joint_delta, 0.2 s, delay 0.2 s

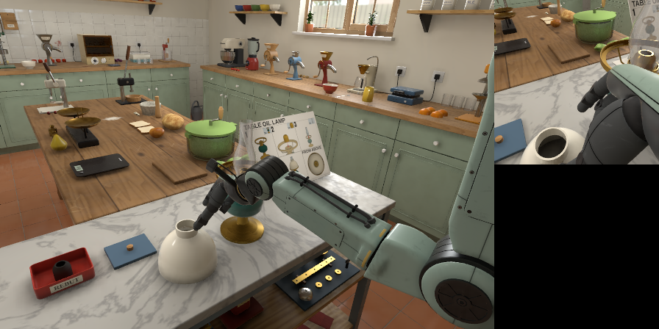R joints -13 -9 110 -13 -51 69, 576 116 173, 38 47 -80, 78 -63 0, 59, tips 20 2 149, 20 110 150, 8 52 90, -13 48 80. Torso joints 795. Camera -26 415 614, 74 -53 -41, -56 -82 4

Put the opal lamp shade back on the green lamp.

R495506481491511512498t500503500i500498500m500500500r500500500
